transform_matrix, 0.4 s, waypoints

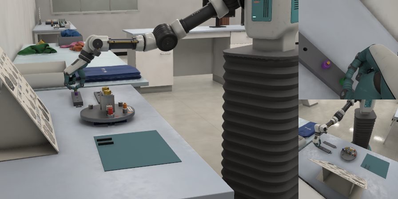R 553 -626 29, 0 0 -100, 94 -34 0, 0, tips 18 37 106, 19 53 108, 7 44 70, -10 40 63, -21 40 57. Base. Camera 1465 806 407, -67 -70 -25, -72 69 -2
matrix: 0.344 0.939 -0.003 0.553 0.939 -0.344 -0.002 -0.626 -0.003 -0.003 -1.000 0.029; gripper: 0.000; thumb: 0.018 0.037 0.106; index: 0.019 0.053 0.108; middle: 0.007 0.044 0.070; ring: -0.010 0.040 0.063; little: -0.021 0.040 0.057
base: 0.000 0.000 0.000

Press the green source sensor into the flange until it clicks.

matrix: 0.344 0.939 -0.004 0.554 0.939 -0.344 -0.001 -0.626 -0.003 -0.003 -1.000 0.035; thumb: 0.018 0.043 0.104; index: 0.020 0.048 0.106; middle: 0.007 0.044 0.065; ring: -0.010 0.040 0.058; little: -0.021 0.041 0.054
